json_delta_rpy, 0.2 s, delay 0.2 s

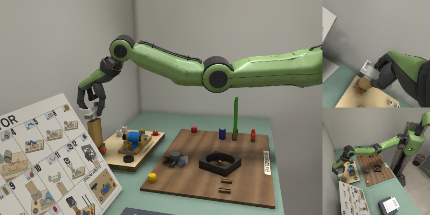R 591 -669 174, 2 -2 -100, 55 -83 2, 25, tips 15 26 124, 24 66 125, 7 65 125, -10 42 56. Base. Camera 996 167 428, -61 -75 -27, -77 64 -3

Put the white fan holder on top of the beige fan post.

{"arm": {"position": {"x": -0.5, "y": -1.0, "z": -2.5}, "grip": 0.10}}
